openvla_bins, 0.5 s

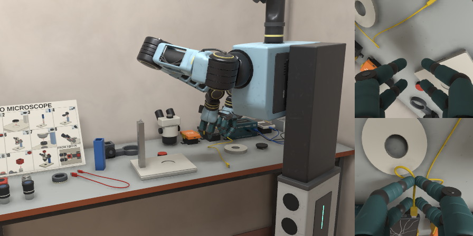R 231 73 1814, -16 95 27, -86 0 -51, 0, tips 19 -5 132, 19 8 133, -19 9 131, -19 -9 131. L 126 58 1581, -8 77 63, -36 57 -74, 20, tips 19 18 131, 19 -18 131, -19 -18 131, -19 18 131. Base. Camera 607, -1 -97 -25

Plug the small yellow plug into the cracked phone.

127 145 143 135 148 118 0 128 128 128 128 127 128 128 127 128 128 129 128 128 128 128 128 128 128 45 128 128 128 128 128 128 128 128 128 128 128 128 128 128 128
